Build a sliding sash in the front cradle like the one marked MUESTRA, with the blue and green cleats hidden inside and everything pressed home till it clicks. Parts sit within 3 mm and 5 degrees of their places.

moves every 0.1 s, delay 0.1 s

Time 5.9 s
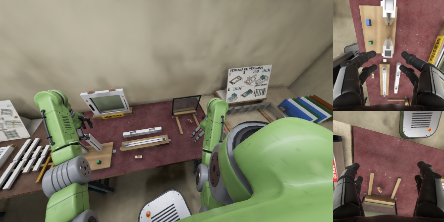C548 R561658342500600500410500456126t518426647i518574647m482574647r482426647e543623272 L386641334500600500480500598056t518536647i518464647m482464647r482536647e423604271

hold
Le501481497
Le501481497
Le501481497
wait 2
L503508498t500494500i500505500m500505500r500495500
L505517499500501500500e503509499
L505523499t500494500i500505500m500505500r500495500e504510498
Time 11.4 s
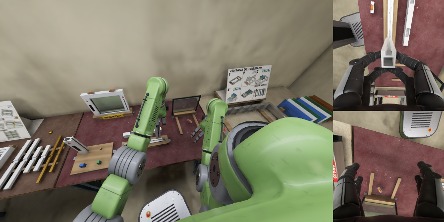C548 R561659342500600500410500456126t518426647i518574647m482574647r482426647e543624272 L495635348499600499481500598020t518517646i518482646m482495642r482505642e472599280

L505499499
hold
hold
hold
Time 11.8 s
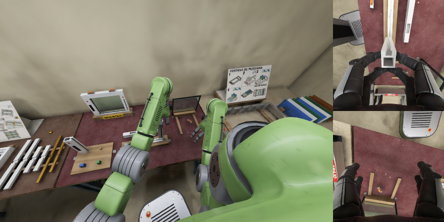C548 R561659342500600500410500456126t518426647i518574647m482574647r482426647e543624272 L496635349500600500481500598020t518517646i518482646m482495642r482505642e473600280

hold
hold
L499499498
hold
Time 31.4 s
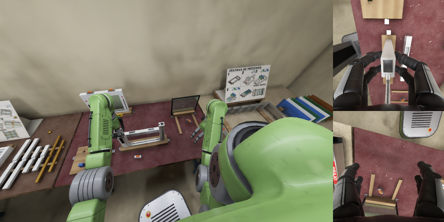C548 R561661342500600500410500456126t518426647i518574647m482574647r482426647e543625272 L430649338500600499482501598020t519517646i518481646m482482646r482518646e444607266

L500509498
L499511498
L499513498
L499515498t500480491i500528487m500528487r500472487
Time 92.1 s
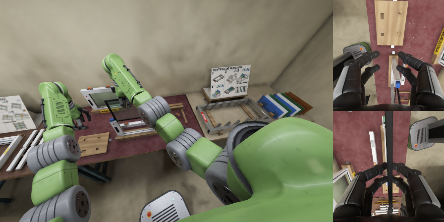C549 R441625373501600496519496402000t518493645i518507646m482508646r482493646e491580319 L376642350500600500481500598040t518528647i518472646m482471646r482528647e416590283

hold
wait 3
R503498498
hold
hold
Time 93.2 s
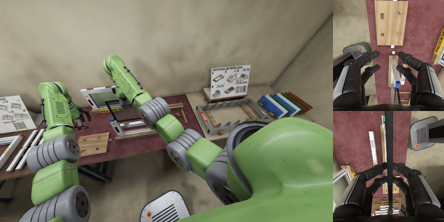C549 R441628373501600496519496402000t518493645i518507646m482508646r482493646e492583319 L376642350500600500481500598040t518528647i518472646m482471646r482528647e416590283

R502531498
R502534498
R502536498500500500500
R502536498
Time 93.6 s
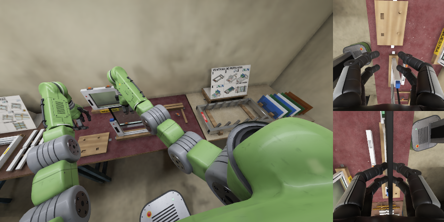C549 R441643373502600496519495402000t518493645i518507646m482508646r482493646e492593318 L376642350500600500481500598040t518528647i518472646m482471646r482528647e416590283

R502536498
R502533498
R503531498
R503526498
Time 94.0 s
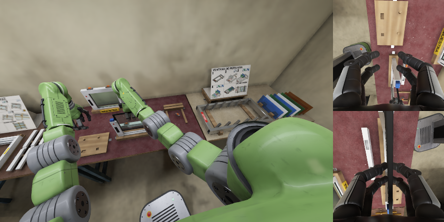C549 R441658373502600495519495402000t518493645i518507646m482508646r482493646e493601318 L376642350500600500481500598040t518528647i518472646m482471646r482528647e416590283

R502521499
R501515499t500530479i500455462
R502511498
R502506498
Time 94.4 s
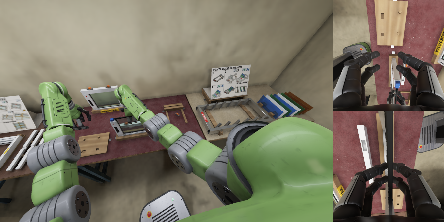C549 R441666373502600495519495402000t518493645i518507646m482508646r482493646e493603318 L376642350500600500481500598040t518528647i518472646m482471646r482528647e416590283

R502504498
R502503498
R502502499
hold
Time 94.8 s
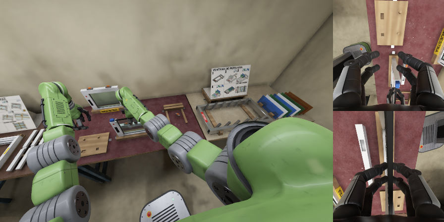C549 R441669373501600496519496402000t518493645i518507646m482508646r482493646e493604318 L376642350500600500481500598040t518528647i518472646m482471646r482528647e416590283

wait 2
R502499498t500517491i500473484m500476487r500525486
Rt500500501i500499500m500499500r500501500
Rt500499500i500501500m500501500r500499500
R502499498t500499500i500501500m500501500r500499500
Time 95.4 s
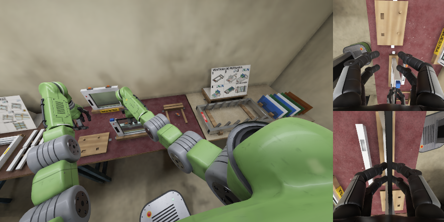C549 R441669373501600496519496402003t518491647i518510647m482510647r482491647e493604318 L376642350500600500481500598040t518528647i518472646m482471646r482528647e416590283

R502499498t500499499i500501499m500501499r500499499
R502496498t500498499i500502499m500502499r500499499
R502485498t500491500i500509500m500510500r500491500
R503472499t500485500i500514500m500514500r500483499
R507458499500501500500t500482501i500518501m500517501r500481500
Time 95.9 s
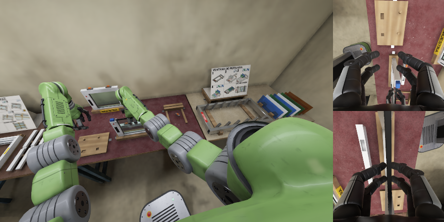C549 R441667373501600496519496402010t518487646i518513646m482513646r482487646e493604318 L376642350500600500481500598040t518528647i518472646m482471646r482528647e416590283

R513451500500502500500t500488500m500513500
R524451503500505500500
R535458506499507500500r500498500
R545468509499509499500
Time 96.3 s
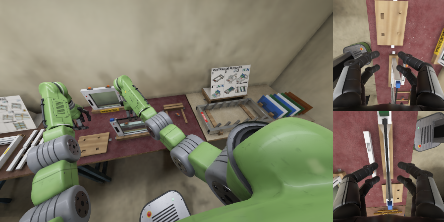C549 R446648374500600497516497401044t518469646i518529647m482530647r482470646e496600318 L376642350500600500481500598040t518528647i518472646m482471646r482528647e416590283

R550477510500510499500
R554489510500511499500
R555500511500511499500
R553513510499511499500
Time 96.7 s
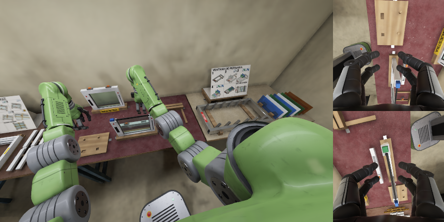C549 R465638378500600497502497400046t518469646i518530647m482531647r482469646e506598318 L376642350500600500481500598040t518528647i518472646m482471646r482528647e416590283

R551522510500512499500
R548529509500512499500
R546531509500512500500
R545532508500512500500
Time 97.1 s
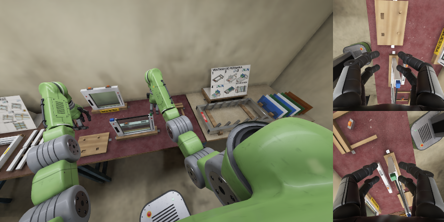C549 R488648384499600497483497402046t518469646i518530647m482531647r482469646e520609317 L376642350500600500481500598040t518528647i518472646m482471646r482528647e415590283

R545532508501512499500
R544532508501512499500
R544532508501512499500
R544531508501512500500
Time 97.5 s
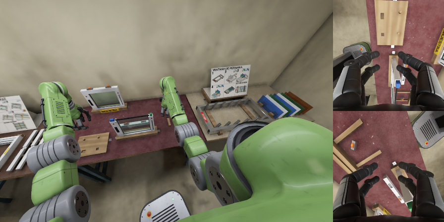C549 R505661387499600498467498405046t518469646i518530647m482531647r482469646e526616316 L376642350500600500481500598040t518528647i518472646m482471646r482528647e415590283

R544531508501512500500
R544531508501511499500
R544532508501511499500
R543532508502511500500
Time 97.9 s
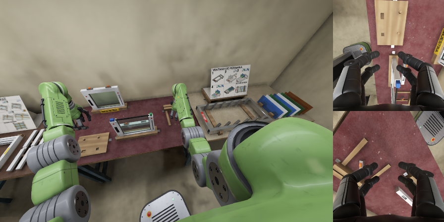C549 R525676392499600498450498413046t518469646i518530647m482531647r482469646e536624317 L376642350500600500481500598040t518528647i518472646m482471646r482528647e415590283

R544531508502511500500
R544531508501510499500
R542530508501509499500
R535525506501507499500
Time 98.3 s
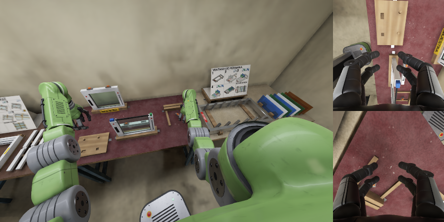C549 R542688396499600499438499421046t518469646i518530647m482531647r482469646e542625319 L376642350500600500481500598040t518528647i518472646m482471646r482528647e415590283

R527518504501505499500
R514509502
R504502500501501500500
Re499489501
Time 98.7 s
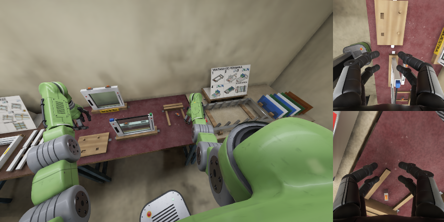C549 R553697398500600499432499426046t518469646i518530647m482531647r482469646e547624322 L375642350500600500481500598040t518528647i518472646m482471646r482528647e415590283

Re499489501
hold
hold
hold
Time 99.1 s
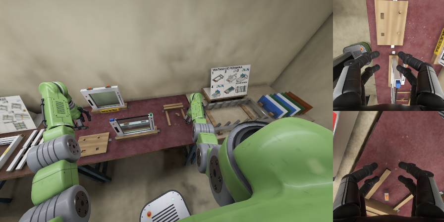C549 R553697398500600500432500426046t518469646i518530647m482531647r482469646e547622322 L376642350500600500481500598040t518528647i518472646m482471646r482528647e415590283

B505502500
B515505500
B526508500
R497500501500500499500 B534510500
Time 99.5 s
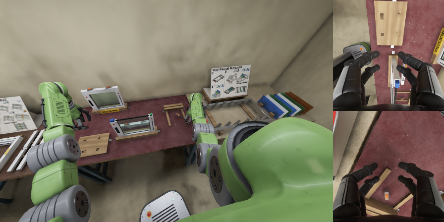C548 R552697400499600500432500426046t518469646i518530647m482531647r482469646e544622326 L375641351499600501481499598040t518528647i518472646m482471646r482528647e412590287

B540512500
B544513500
B544514500
R501498497 B539512499
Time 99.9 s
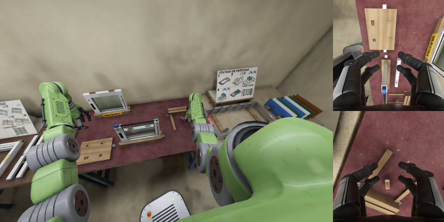C549 R553697398500600500432500426046t518469646i518530647m482531647r482469646e545622323 L375642350500600500481500598040t518528647i518472646m482471646r482528647e414589285

B532510499
B523507500
B513504500
hold
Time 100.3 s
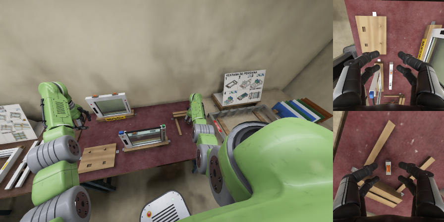C549 R554697397500600500432500426046t518469646i518530647m482531647r482469646e548623320 L376642349500600500481500598040t518528647i518472646m482471646r482528647e417590281

hold
hold
hold
hold
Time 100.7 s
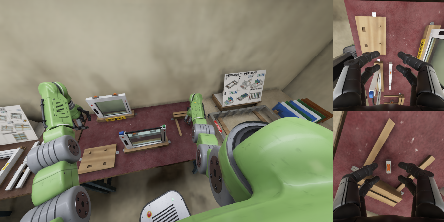C548 R553697398500600500432500426046t518469646i518530647m482531647r482469646e546623322 L375641350499600500481500598040t518528647i518472646m482471646r482528647e415590283

hold
hold
hold
hold
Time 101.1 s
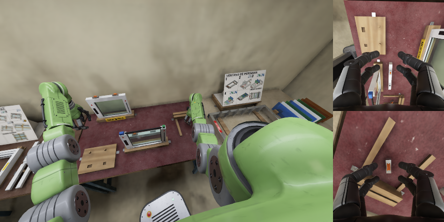C549 R553697398500600500432500426046t518469646i518530647m482531647r482469646e547622321 L376642350500600500481500598040t518528647i518472646m482471646r482528647e415589283

R499498499
R497499500
hold
hold
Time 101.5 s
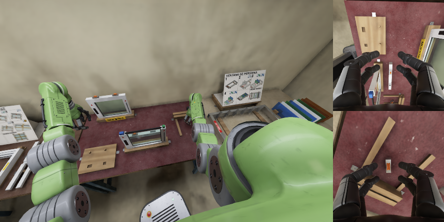C548 R552697399500600500432500426046t518469646i518530647m482531647r482469646e546622322 L375642350500600500481500598040t518528647i518472646m482471646r482528647e415590284

hold
hold
hold
hold
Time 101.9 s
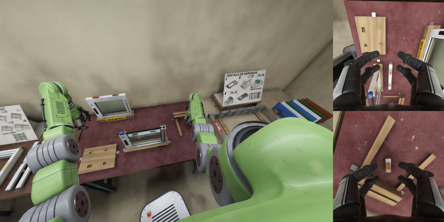C549 R552697399500600500432500426046t518469646i518530647m482531647r482469646e546622322 L376642350500600500481500598040t518528647i518472646m482471646r482528647e415590283

hold
R499498499
R497498500
hold
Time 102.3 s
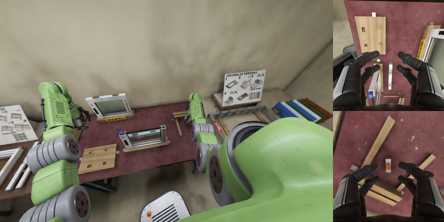C549 R552697399500600500432500426046t518469646i518530647m482531647r482469646e546622322 L375642350500600500481500598040t518528647i518472646m482471646r482528647e415590283

hold
hold
R499507499t500502500i500496500m500497500r500503500
R498515500t500504500i500495500m500495500r500504500
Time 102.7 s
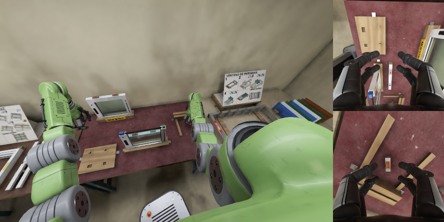C549 R552697399500600500432500426045t518469646i518530647m482531647r482469646e546622323 L376642350500600500481500598040t518528647i518472646m482471646r482528647e415590283

R497520501i500495500m500495500r500504500
R498520501t500504500i500495500m500495500r500504500
R499518499t500504500i500496500m500495500r500504500
R500515498t500504500r500504500
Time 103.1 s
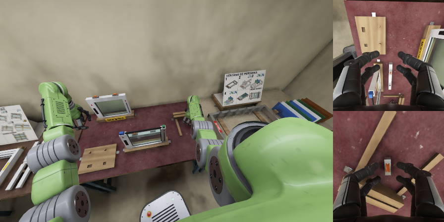C549 R551706400500600500432500426034t518474646i518524647m482525647r482474646e546620326 L375642350500600500481500598040t518528647i518472646m482471646r482528647e415590283

R500508498t500502500i500496499m500496499
Rt500509498i500484495m500485496r500514496
Rt500501500i500497499m500497500r500503500
Rt500508498i500491497m500490497r500511497
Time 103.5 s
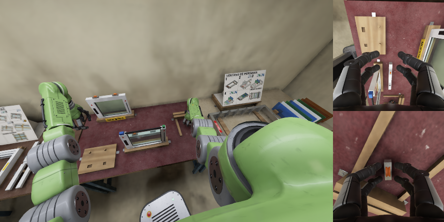C549 R551709400500600500432500426018t518481645i518514644m482515645r482483645e546620327 L376642350500600500481500598040t518528647i518472646m482471646r482528647e415590283

Rt500497501i500508502m500507502r500494502
Rt500499501i500502502m500501502r500499502
Rt500502500i500497500m500495499r500504499
Rt500517493i500475489m500474488r500525489
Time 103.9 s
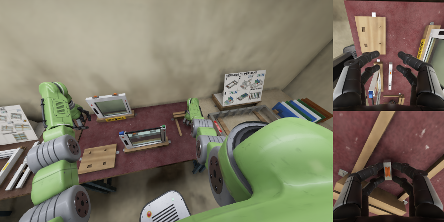C549 R551709400500600500432500426021t518480646i518517646m482517646r482482646e546620327 L376642350500600500481500598040t518528647i518472646m482471646r482528647e415590283

Rt500500501i500500501m500499501r500501501
Rt500503499i500496499m500494498r500506498
Rt500516493i500479489m500476488r500524488
Rt500528484i500463475m500461473r500540474
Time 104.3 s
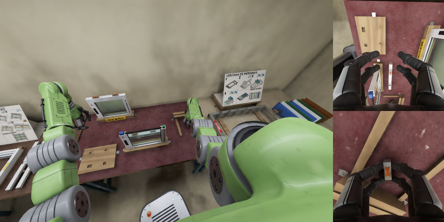C549 R551709400500600500432500426013t518484645i518512645m482513646r482485646e546620327 L376642350500600500481500598040t518528647i518472646m482471646r482528647e415590283

Rt500529483i500461472m500459470r500542471
Ri500462474m500460472r500541472
hold
Rt500525487i500464477m500462475r500537476
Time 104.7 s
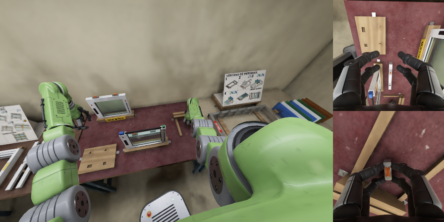C549 R551709400500600500432500426010t519486644i518511644m482512645r482487645e546620327 L376642350500600500481500598040t518528647i518472646m482471646r482528647e415590283

Rt500519491i500472484m500469482r500530483
Ri500473485m500470483r500529484
R499496498500499500500
R497486497500497500500
R491475496500495500500
R476475491500491500500t500521490i500471483m500468481r500532482
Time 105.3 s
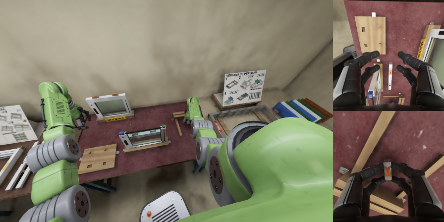C549 R549704399500600500435500424010t519485645i518511644m482512645r482487645e545622324 L375642350500600500481500598040t518528647i518472646m482471646r482528647e415590283

R461482486500487500500t500524488i500467480m500464478r500535478
R452489482500485500500t500527485i500464476m500461473r500539474
R449493482500484500500t500528484i500462474m500459471r500540472
R449495483499483500500
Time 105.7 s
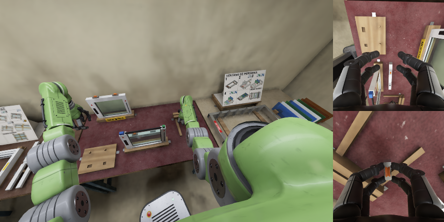C549 R534699394500600501449501414009t519486644i518511644m482512645r482487645e540626318 L375642350500600500481500598040t518528647i518472646m482471646r482528647e415590283

R449496483499482500500
R450496483500482500500t500525487i500465478m500463476r500537476
R450497483500482501500t500524487i500466479m500464477r500536477
R450497483500482501500t500520490i500471484m500468482r500532482
